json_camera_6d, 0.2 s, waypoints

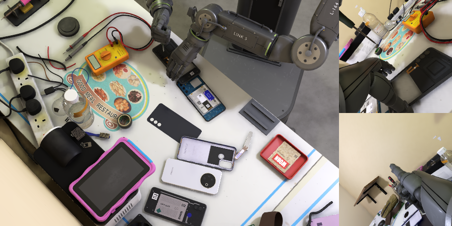R 21 -201 1337, 70 59 -39, -71 59 -38, 0, tips 59 78 67, 19 36 49, 5 34 43, -10 34 39, -23 30 41. L 38 -150 1533, 5 43 90, 80 -56 22, 81, tips 13 11 103, 17 -89 104, 3 -90 105, -11 -90 102, -24 -88 86. Base. Camera 1380, -3 -39 -92
{"right": {"position": [0.021, -0.201, 1.337], "rotation": [-0.004, -0.549, -0.836, -0.712, 0.588, -0.384], "gripper": 0.000, "thumb": [0.059, 0.078, 0.067], "index": [0.019, 0.036, 0.049], "middle": [0.005, 0.034, 0.043], "ring": [-0.010, 0.034, 0.039], "little": [-0.023, 0.030, 0.041]}, "left": {"position": [0.038, -0.150, 1.533], "rotation": [-0.594, -0.713, 0.373, 0.803, -0.555, 0.217], "gripper": 0.081, "thumb": [0.013, 0.011, 0.103], "index": [0.017, -0.089, 0.104], "middle": [0.003, -0.090, 0.105], "ring": [-0.011, -0.090, 0.102], "little": [-0.024, -0.088, 0.086]}, "base": [0.000, 0.000, 0.000]}

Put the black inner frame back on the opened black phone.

{"right": {"position": [0.020, -0.201, 1.337], "rotation": [-0.003, -0.550, -0.835, -0.712, 0.588, -0.384], "gripper": 0.000, "thumb": [0.054, 0.081, 0.067], "index": [0.019, 0.037, 0.047], "middle": [0.005, 0.037, 0.044], "ring": [-0.010, 0.035, 0.039], "little": [-0.024, 0.031, 0.040]}, "left": {"position": [0.037, -0.144, 1.544], "rotation": [-0.588, -0.715, 0.377, 0.807, -0.550, 0.215], "gripper": 0.081, "thumb": [0.013, 0.010, 0.103], "index": [0.017, -0.089, 0.104], "middle": [0.003, -0.090, 0.106], "ring": [-0.011, -0.090, 0.102], "little": [-0.024, -0.088, 0.086]}, "base": [0.000, 0.000, 0.000]}
